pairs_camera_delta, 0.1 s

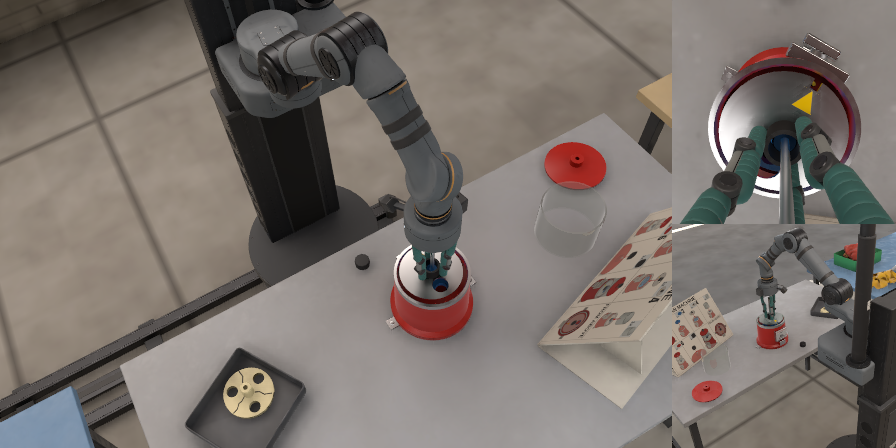R 187 84 1298, 11 54 84, -15 -82 55, 32. Base. Camera 1305, -11 -54 -83

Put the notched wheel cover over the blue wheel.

position x=+1 y=+4 z=+7 grip=-12 | base forward=+0 left=+0 turn_left=+0.0
